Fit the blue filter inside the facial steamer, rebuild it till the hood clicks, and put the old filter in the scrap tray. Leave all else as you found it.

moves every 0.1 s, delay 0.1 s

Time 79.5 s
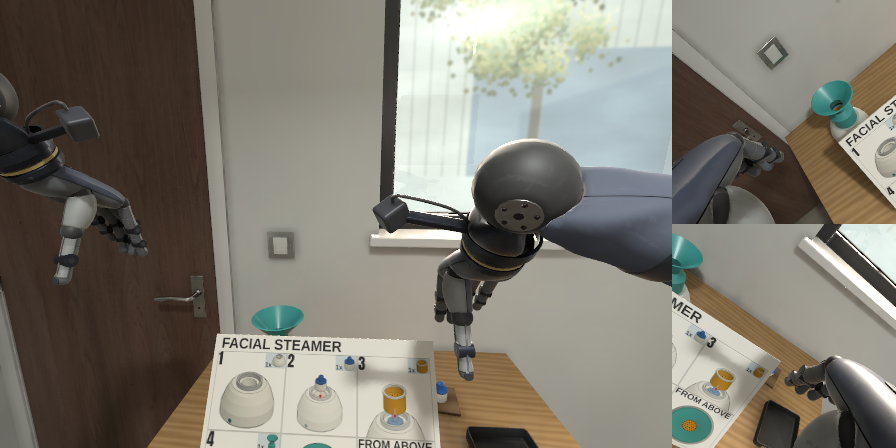C511 R536553334500600500515500599096t515488623i521606624m504606625r487607622l472604602e604529278 L419532348500600500485500401096t515512623i521394624m504394625r487393622l472396602e378535276 E509511

R500479500e500479500 L500479500e500479500
R500480500e500479500 L500480500e500480500
R500479500e500479500 L500479500e500479500
R500478500e500478500 L500478500e500478500
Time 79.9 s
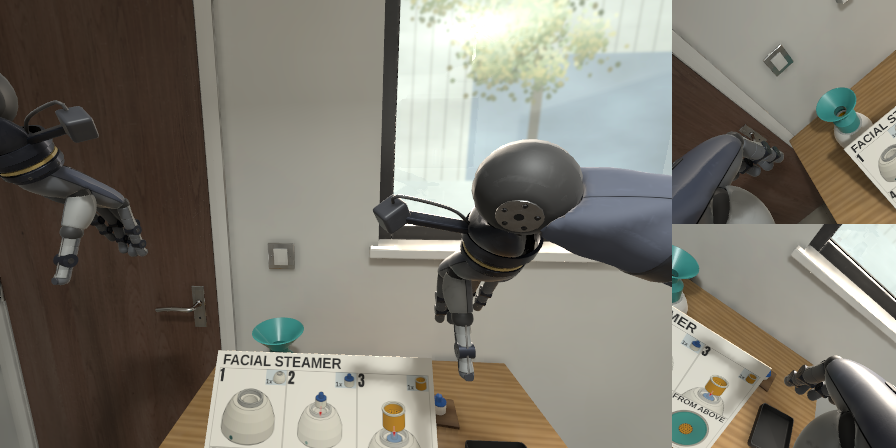C511 R537553334500600500515500599096t515488623i521606624m504606625r487607622l472604602e604529278 L419532348500600500485500401096t515512623i521394624m504394625r487393622l472396602e378535277 E509511

R500478500e500478500 L500478499e500478500
R500478500e500478500 L500478499e500479500
R500479500e500479500 L500479500e500479500
R500480500e500479500 L500479500e500479500
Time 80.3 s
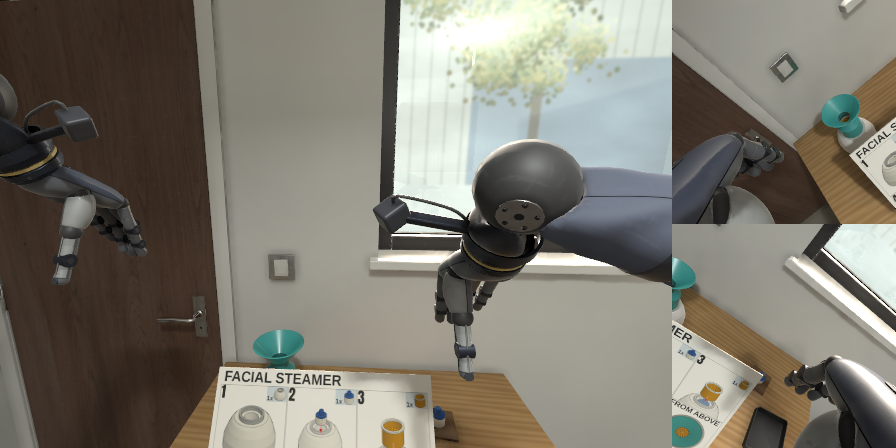C511 R537553334500600500515500599096t515488623i521606624m504606625r487607622l472604602e603529278 L419532348500600500485500401096t515512623i521394624m504394625r487393622l472396602e378535277 E509511

R500479500e500479500 L501479500e500479500
R500478499e500479500 L501478500e500478500
R500478499e500479500 L500479500e500478500
R501479500e500479500 L500478500e500479500
